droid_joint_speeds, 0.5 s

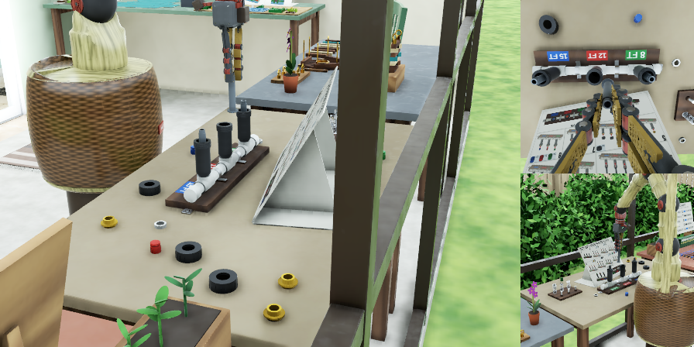R joints 34 4 30 99 1 48 -20, 456 -279 269, 1 1 -100, 25 97 1, 15. Torso joints 274. Base. Camera 651 -1793 633, -8 92 -38, 100 8 -1

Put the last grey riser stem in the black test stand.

[0.11, 0.01, 0.02, 0.01, 0.00, -0.03, -0.05, 0.93, 0.000, 0.000, 0.000, 0.000]
